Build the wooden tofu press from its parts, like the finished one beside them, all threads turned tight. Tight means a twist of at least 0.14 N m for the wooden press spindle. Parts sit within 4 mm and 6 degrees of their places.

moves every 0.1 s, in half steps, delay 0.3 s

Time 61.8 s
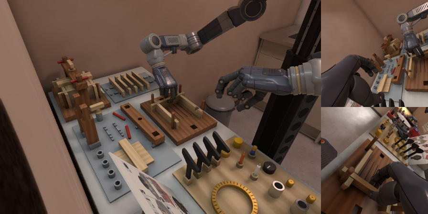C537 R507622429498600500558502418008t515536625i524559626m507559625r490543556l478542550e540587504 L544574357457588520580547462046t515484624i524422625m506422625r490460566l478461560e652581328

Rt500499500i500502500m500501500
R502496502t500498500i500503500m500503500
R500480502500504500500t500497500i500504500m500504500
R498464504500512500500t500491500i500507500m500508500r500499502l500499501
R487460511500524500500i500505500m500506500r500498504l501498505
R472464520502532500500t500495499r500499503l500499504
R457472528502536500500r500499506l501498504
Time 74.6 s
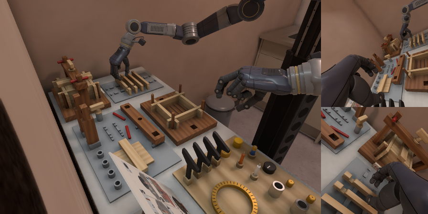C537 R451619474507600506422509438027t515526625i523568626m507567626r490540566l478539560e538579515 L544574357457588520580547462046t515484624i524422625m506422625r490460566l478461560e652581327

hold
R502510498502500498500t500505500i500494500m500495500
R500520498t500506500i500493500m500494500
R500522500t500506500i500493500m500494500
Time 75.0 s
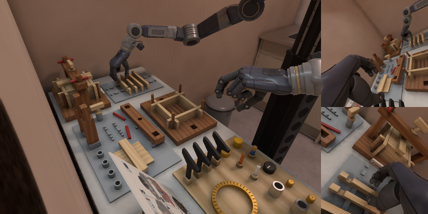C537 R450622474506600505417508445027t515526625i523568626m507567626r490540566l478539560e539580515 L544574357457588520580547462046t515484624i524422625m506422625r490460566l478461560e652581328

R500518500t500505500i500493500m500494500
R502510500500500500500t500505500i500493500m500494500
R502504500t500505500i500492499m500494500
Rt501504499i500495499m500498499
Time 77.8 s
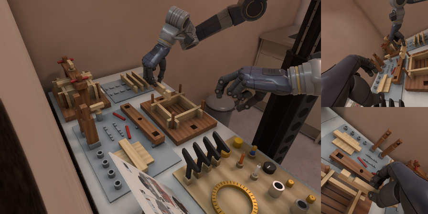C537 R496596417505600504416506446007t515535624i523557626m506557625r490542556l478541551e533580497 L544574357457588520580547462046t515484624i524422625m506422625r490460566l478461560e652581328

hold
hold
hold
R502498502
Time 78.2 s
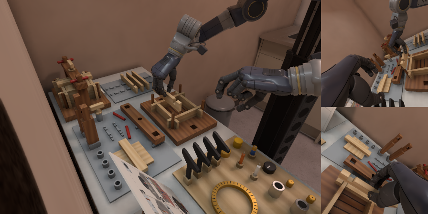C537 R503601408504600503416505446007t515535624i523557626m506557625r490542556l478541551e533581492 L544574356457588520580547462046t515484624i524422625m506422625r490460566l478461560e652581327

hold
hold
R500498504
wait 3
R502504502500502502500i498488495m499492496r500501500l500501500
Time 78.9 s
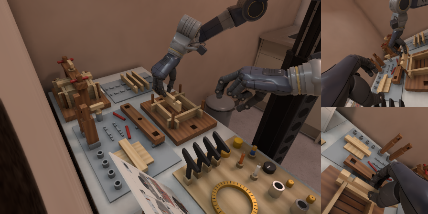C537 R503601408504600503416505446007t515535624i523557626m506557625r490542556l478541551e534581492 L544574356457588520580547462046t515484624i524422625m506422625r490460566l478461560e652581327

R502512502498504502500
R502518502
R500522502
R500524502
R500528502
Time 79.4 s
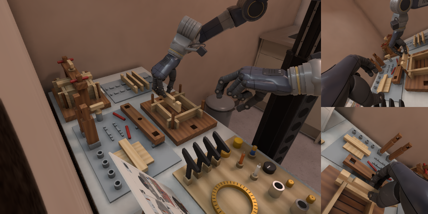C537 R503602408504600503415504447007t514535624i524556626m506557625r490543556l478542551e534582492 L544574356457588520580547462046t515484624i524422625m506422625r490460566l478461560e652581327

R500530502
R502528502
R502522502
R500514502
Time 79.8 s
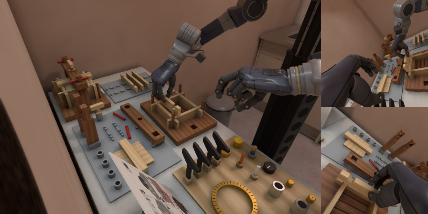C537 R503608408504600502415504447007t514535624i524556626m506557625r490543556l478542551e536585493 L544574356457588520580547462046t515484624i524422625m506422625r490460566l478461560e652581327

R502508502
hold
hold
R502500502t502510497i499494498m500496498
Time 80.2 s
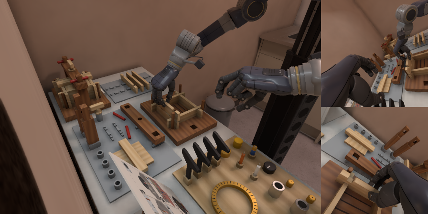C537 R503613408504600502415504447007t514535624i524556626m506557625r490543556l478542551e538588494 L544574356457588520580547462046t515484624i524422625m506422625r490460566l478461560e652581327

R502498502t501500500i500499500m500499500
Rt500498500i500501500m500501500
R502494500t500498500i500503500m500503500
R500478502t500497500i500504500m500504500e490484501
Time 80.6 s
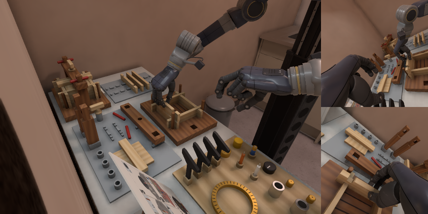C537 R503613408504600502415504447008t514534624i524557626m506558625r490543556l478542551e538588494 L544574356457588520580547462046t515484624i524422625m506422625r490460566l478461560e651581327

R495460510t500493500i500509500m500508500r500499502l500499501
R481460536t500494500r500500504l501498504
R465470561t501497500r500499504l500499503
R451484580500498498500r500497504l501499505
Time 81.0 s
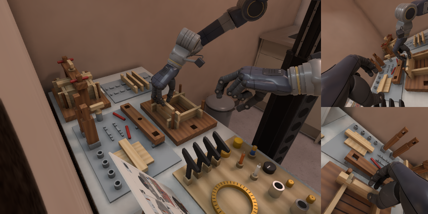C537 R502610408504600502415504447015t514531625i524560626m506561625r490543556l478542551e537587494 L544574356457588520580547462046t515484624i524422625m506422625r490460566l478461560e652581327

R444498590r500498504l500500503e511498557
R442510593r500498503e515500558
R442516591502500500500r500500502l500500502
R442520589r500500502
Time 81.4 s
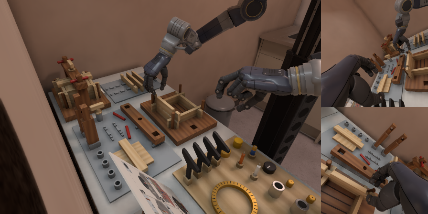C537 R494605422504600503416505446026t515526625i524567626m506567625r490540562l478540556e537585501 L544574356457588520580547462046t515484624i524422625m506422625r490460566l478461560e652581328

R444520590500500498500
R446524590500498498500r500501502
R444526590l501499501e513494531
R444528588502500500500e508490527
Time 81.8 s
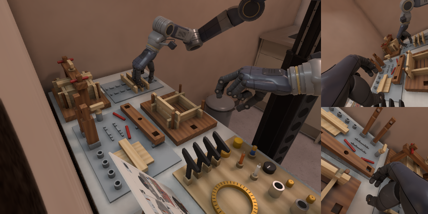C537 R479609444505600503416506446026t515526625i524567626m506567625r490540565l478540558e543586514 L544574357457588520580547462046t515484624i524422625m506422625r490460566l478461560e652581327

R444528588502500500500e504490520
R446530586
R449528582500500500500
R460526565
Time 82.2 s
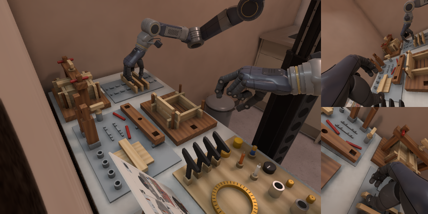C537 R468615461506600504416507446026t515526625i524567626m506567625r490540566l479539559e545585519 L544574357457588520580547462046t515484624i524422625m506422625r490460566l478461560e652581328

R474520544502500500500
R488510523
hold
R502498500500500500500
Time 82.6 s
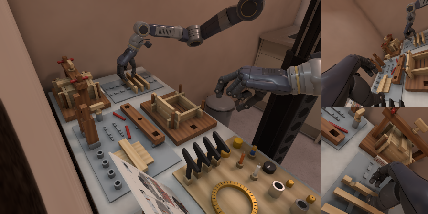C537 R457622478507600505417508445026t515526625i524567626m506567625r490540566l479539559e545583521 L544574357457588520580547462046t515484624i524422625m506422625r490460566l478461560e652581328

hold
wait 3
R502498498
hold
hold
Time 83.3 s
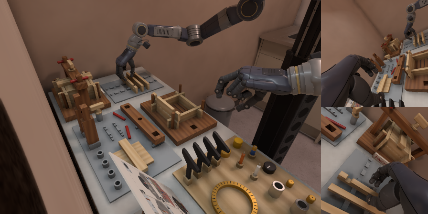C537 R457622479507600505417509445026t515526625i524567626m506567625r490540566l479539560e544583521 L544574357457588520580547462046t515484624i524422625m506422625r490460566l478461560e652581328

hold
R502510500t500506500i500493500m501495500
R502520500
R504522500t500506500i499493499m500495500
R502516500t500505500i499493499m500495500
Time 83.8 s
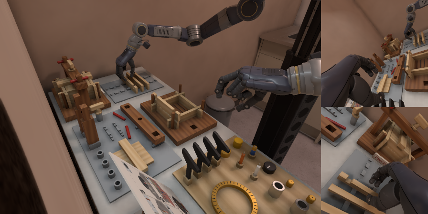C537 R457622479507600505417509445026t515526625i524567626m506567625r490540566l479539559e544583521 L544574357457588520580547462046t515484624i524422625m506422625r490460566l478461560e652581328

R502510500t500505500i500494500m500495500
R502504500t500500499i500501500m500495500
Rt500500499i500501499m500495500
Rt500508498i499495499m500498499r500500499
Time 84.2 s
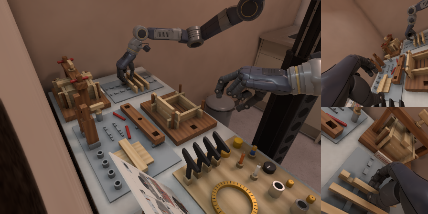C537 R457626479507600505417509445012t515533625i524558625m506560625r490540566l479539560e545585521 L544574357457588520580547462046t515484624i524422625m506422625r490460566l478461560e652581328

Rt501516496i499491498m499496497r500500497l500500498
R502496500t502523492i498489496m499492495
R502478500i498489495m499491495r500500497l501500497
R504460500502498500500r500500497e489480509
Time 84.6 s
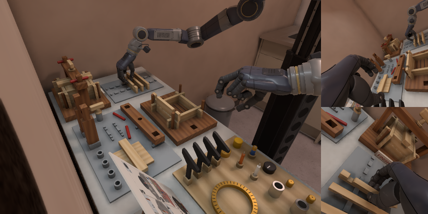C537 R457627479507600505417509445010t515533624i524557625m507557626r490540566l479539559e545585520 L544574357457588520580547462046t515484624i524422625m506422625r490460566l478461560e652581328

R512454495i497488496r500500497l501501498
R525458484500500500500r500500497l501501498
R547464466
R569468450498500502500t503520493r500501497l500500498
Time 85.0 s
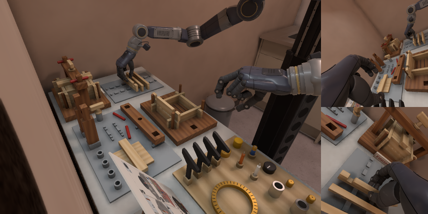C537 R457623479507600506417509445007t515535624i525556625m506557625r490540562l479539556e544583521 L544574357457588520580547462046t515484624i524422625m506422625r490460566l478461560e652581328

R579472441
R584474439r500501497l500500498e518518502
R586476435e512514497
R586476437500500500500e509514491
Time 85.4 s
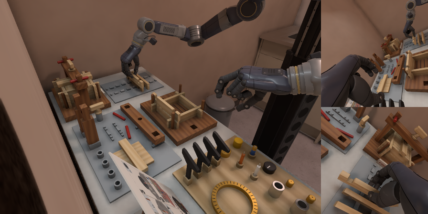C537 R468614470506600505417507445007t514535624i524556626m506557625r490541559l479540553e549587523 L544574357457588520580547462046t515484624i524422625m506422625r490460566l478461560e652581327

R586478435i498488495r499501499l500501499e503516486
R586478435498500500500e498512482
R586480435e494510477
R586480437500500500500e488506471
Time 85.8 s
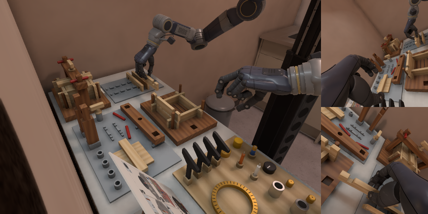C537 R487609456505600505417507445007t514535624i524556626m506557625r490541557l479540552e551590522 L544574357457588520580547462046t515484624i524422625m506422625r490460566l478461560e652581328

R586482437500500500500e483504466
R586482437e477502460
R586482437500500502500e474498454
R582484439e472496447
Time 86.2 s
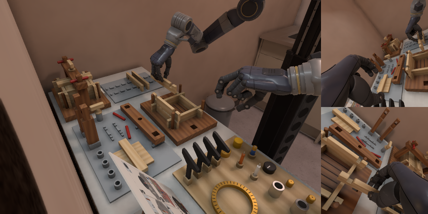C537 R506605441505600504417506445007t514535624i524556626m506557625r490542556l478541551e549592516 L544574357457588520580547462046t515484624i524422625m506422625r490460566l478461560e652581328

R566490452498500500500e478496454
R547496466498500500500
R523498484
R508498497
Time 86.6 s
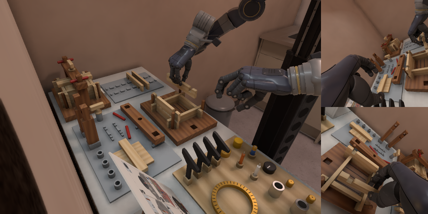C537 R524601427504600504417505445007t514535624i524556626m506557625r490542556l478541551e544591505 L544574356457588520580547462046t515484624i524422625m506422625r490460566l478461560e652581328

hold
hold
hold
hold
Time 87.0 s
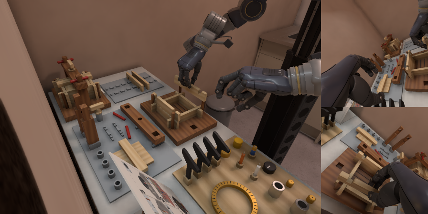C537 R528601424503600503416505445007t514535624i524556626m506557625r490542556l478541551e543591503 L544574356457588520580547462046t515484624i524422625m506422625r490460566l478461560e651581327

R500500504t504521493i497487495r500501500
hold
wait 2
R502498502498508500500
R502500500494516497500
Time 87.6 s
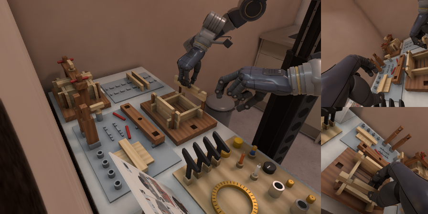C537 R528601424504600503416505445007t515535625i524556626m506557625r490543556l478541551e543591503 L544574357457588520580547462046t515484624i524422625m506422625r490460566l478461560e651581327

R502504500
R502508502
R500514502
R502520502
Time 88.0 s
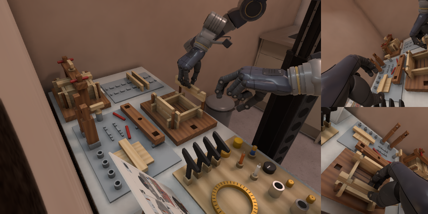C537 R528601424505600500413505451007t515535625i524556626m506557625r490543556l478541551e543592502 L544574356457588520580547462046t515484624i524422625m506422625r490460566l478461560e651581327

R502526502
R504528502
R504528502
R502528502t505520492i496486494m500492496l500501500
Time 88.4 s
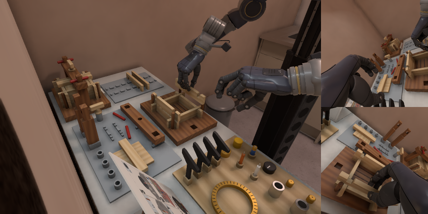C537 R528605424505600500413505451007t515535625i524556626m506557625r490543556l478541551e546594503 L544574357457588520580547462046t515484624i524422625m506422625r490460566l478461560e651581327

R500524502
R500516502
R502506502
hold
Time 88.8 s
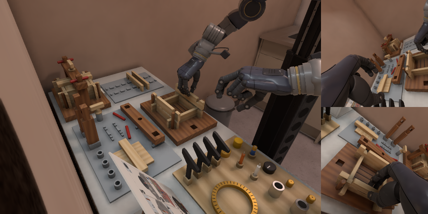C537 R528612424505600500413504451007t515535625i524556626m507557625r490543556l478542551e550598505 L544574357457588520580547462046t515484624i524422625m506422625r490460566l478461560e651581327

hold
Rt503515495i498490496m499494498
R502498502t501505499i500496499m500498499
Rt500499500i500501500m500501500
R500496502t500498500i500502500m500502500
R500482504t500497500i499503500m500503500e484486499
R495468508t500497500i500504500m500504500
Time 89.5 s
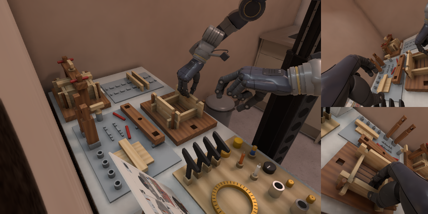C537 R528613424505600500413504451008t515534625i523556626m507558625r490543556l478542551e552599506 L544574356457588520580547462046t515484624i524422625m506422625r490460566l478461560e651581327

R478468524t500494500i500509500m500508500r500498503l501498502
R456478542502498500500r500497504l500499503
R441490559502498498500r500498506l501498505
R432498568i501502500l500499503
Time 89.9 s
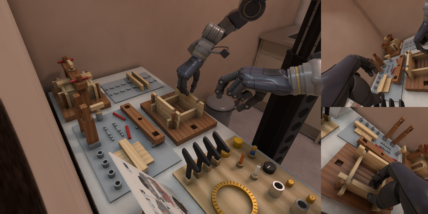C537 R527609425505600500413504451015t515531625i523560626m507561625r490543556l478542551e549596506 L544574356457588520580547462046t515484624i524422625m506422625r490460566l478461560e651581327

R428504570500498500500e520492550
R428508568502498500500r500500502l500500502e516488546
R428510568502498500500r500500502
R428510568r500500502
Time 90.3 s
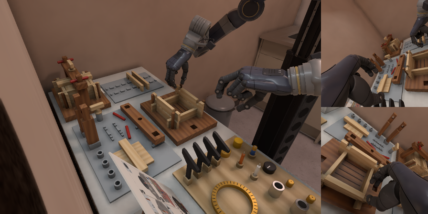C537 R513607438506600501413506450027t515526625i523567626m507567625r490540563l478540556e552594517 L544574357457588520580547462046t515484624i524422625m506422625r490460566l478461560e651581327

R430512568500498500500r500500502l501500501
R430516568l501500501
R430518566502498500500e498484520
R430518566502498500500l500499501e492480519
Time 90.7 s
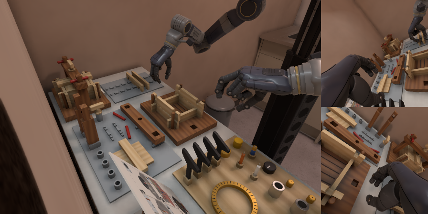C537 R497609453506600502414506449027t515526625i524568626m507567625r490540565l478540558e555592524 L544574357457588520580547462046t515484624i524422625m506422625r490460566l478461560e652581328

R430518566500498500500e491482513
R430522566500498500500e487482507
R434526563502498500500e484482503
R439526559e482484498
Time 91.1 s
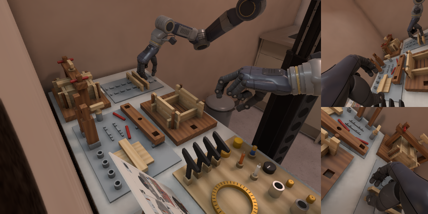C537 R481613468507600503415508447027t515526625i524568626m507567625r490540566l479539559e554589527 L544574357457588520580547462046t515484624i524422625m506422625r490460566l478461560e651581328

R454526544502498502500e486488497
R472524528
R489514513
R498504504500500500500
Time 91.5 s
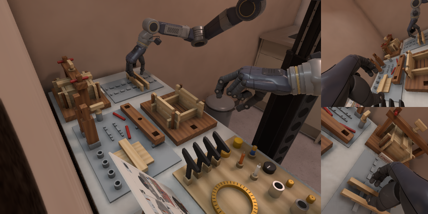C537 R466619481508600505416509446027t515526625i524568626m507567625r490540566l478539559e551585528 L544574357457588520580547462046t515484624i524422625m506422625r490460566l478461560e651581327

hold
R502498500
hold
hold
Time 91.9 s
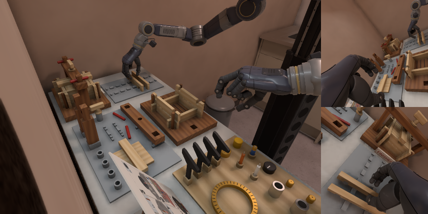C537 R464622484507600505417509446027t515526625i524568626m507567625r490540566l478539559e550585527 L544574357457588520580547462046t515484624i524422625m506422625r490460566l478461560e652581328

R504498500
hold
hold
R502498500
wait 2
R502508500t500506500i500493499m500495500
R502518498
R502522498t500506500i500494500m500495500
R500518500t500505500i500495500m500495500
R502510500t500505500i500495500m500495500
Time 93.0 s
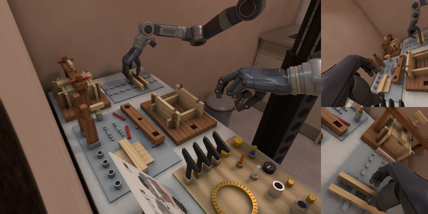C537 R464623484507600505416509446024t515527625i524566626m507566625r490540566l478539559e551585527 L544574357457588520580547462046t515484624i524422625m506422625r490460566l478461560e652581328

R502502500t500505500i500494500m500495500
Rt500501500i499500500m500495500
Rt501509497i499496498m499497498r500500499
Rt502517494i498493497m499495497r500500497l501501498
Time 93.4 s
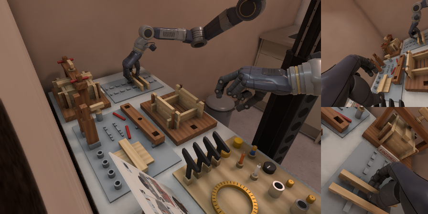C537 R464627483507600505416509446010t515534625i524558626m507559625r490540566l478539559e551587526 L544574357457588520580547462046t515484624i524422625m506422625r490460566l478461560e652581328

R502496502t503523491i498490496m499492495
R502478500t502520492r500500497l501501497
R502458500500496502500i498489496m499490495r500500497
R506452495500488502500r500500497l500500498
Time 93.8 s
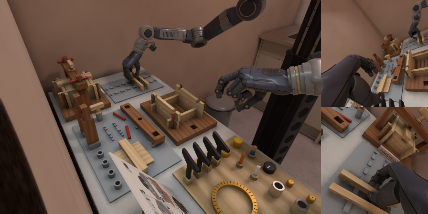C537 R464627483507600505416509446008t515535625i524557625m506558625r490540565l479539559e551587526 L544574357457588520580547462046t515484624i524422625m506422625r490460566l478461560e652581328

R513454489500478500500r500500497l500500498
R522456476500468500500
R531462463500464500500r500501497l500501498e488482503
R538466453498462500500e490486501
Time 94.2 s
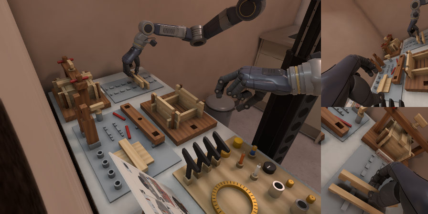C537 R464619483506600505420508441007t514536624i523557625m506558625r490540561l479540555e549584527 L544574357457588520580547462046t515484624i524422625m506422625r490460566l478461560e652581328

R545470450498462500500r500501498l500501498e490492495
R545472448498462500500e489494491
R545474448498462500500e485492489
R545478448500462500500r500501499l500501499e485492489
